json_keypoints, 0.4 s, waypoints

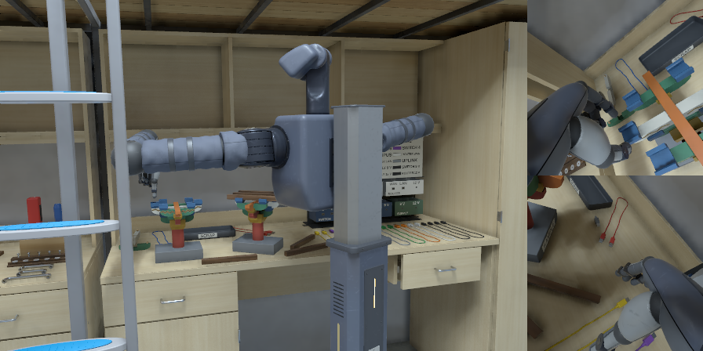R 383 -326 156, -18 21 -96, 96 26 -12, 96, tips 15 -12 123, 21 106 124, 4 106 125, -13 107 122, -28 104 102. L 568 325 246, 0 0 -100, -93 36 0, 25, tips 15 -19 125, 15 -75 126, 6 -44 74, -10 -40 66, -21 -39 59. Base. Camera -918 893 478, 81 -58 -11, -58 -81 -2
{"right": {"points": [404.9, -350.2, 271.5, 327.8, -340.8, 163.2, 438.8, -310.3, 148.9], "thumb": [14.9, -12.1, 123.1], "index": [21.1, 105.7, 124.2], "middle": [3.9, 106.3, 125.3], "ring": [-12.6, 106.7, 121.6], "little": [-28.2, 104.4, 102.2]}, "left": {"points": [567.6, 325.2, 365.9, 546.8, 333.4, 245.8, 589.2, 316.9, 246.0], "thumb": [14.9, -19.0, 124.6], "index": [14.7, -75.1, 125.9], "middle": [6.3, -43.8, 74.3], "ring": [-9.7, -40.0, 65.8], "little": [-21.1, -39.3, 59.5]}, "base": [0.0, 0.0, 0.000]}

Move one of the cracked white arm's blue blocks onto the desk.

{"right": {"points": [404.7, -350.3, 271.5, 327.6, -340.9, 163.2, 438.6, -310.4, 149.0], "thumb": [14.9, -12.0, 123.1]}, "left": {"points": [567.6, 325.3, 348.0, 546.4, 334.7, 228.1, 588.8, 317.8, 228.0], "thumb": [15.0, -18.8, 124.6], "index": [14.6, -75.2, 125.9], "middle": [6.2, -43.8, 74.4], "ring": [-9.8, -39.3, 65.7], "little": [-21.0, -39.4, 59.9]}}
